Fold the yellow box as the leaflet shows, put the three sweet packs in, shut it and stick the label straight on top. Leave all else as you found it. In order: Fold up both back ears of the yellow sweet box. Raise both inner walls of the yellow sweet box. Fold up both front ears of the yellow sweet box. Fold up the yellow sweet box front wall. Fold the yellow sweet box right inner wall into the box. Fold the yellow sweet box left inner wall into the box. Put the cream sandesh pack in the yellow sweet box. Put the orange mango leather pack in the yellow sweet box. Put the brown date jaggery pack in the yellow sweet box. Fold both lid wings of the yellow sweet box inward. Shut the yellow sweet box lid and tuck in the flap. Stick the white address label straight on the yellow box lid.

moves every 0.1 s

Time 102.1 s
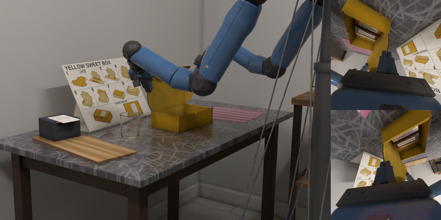C512 R527583813441575469544498410003e613560774 L483583761525575561407502536002e532563685

hold
R500500500 L501500500500499500500
R502500496500503500500 L502500500500495500500
R504500492501507500500 L504500501500491500500
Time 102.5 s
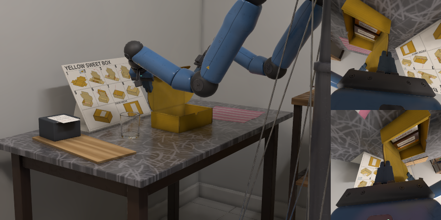C512 R528583813440575471541498409002e614561773 L483583761522575562405502532002e534564684

R504500490501515500500 L506500500500484500500
R502500490501522500500 L508500500500477500500
R501500490501525500500 L509500500500474500500
R500500490500526499500 L509500501500473500500
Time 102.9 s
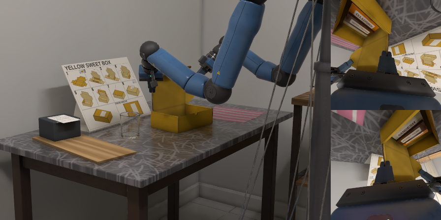C512 R529583809434575494508499400002e621567762 L486583761499575566400501497002e545569679

R499500489500530499500 L510501503499470500500
R498500489500534499500 L510501504499466500500
R496500489501535499500 L510501505500465500500
R495500489501534499500 L510501505500465500500
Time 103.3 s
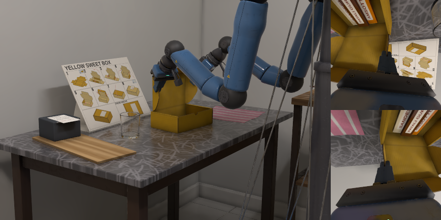C512 R529583805440575528457500410002e626571751 L490583762466575556415500447002e557572675

R494500491500532499500 L508501506500467500500
R494501492500528500500 L507501507500472500500
R496501493501517501500 L505501504501484501500
R499502494503505503500 L505502501504495503500
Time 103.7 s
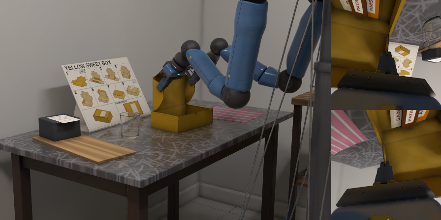C512 R527583802452574548429500430002e623571747 L493583764447574542438500422002e560572677

R505505491508500509500 L508505496509500508500
R510508487513499514500 L512509492513501514500
R514512485517499519500 L516513487517500519500
R515515485519499521500 L516515486519500522500
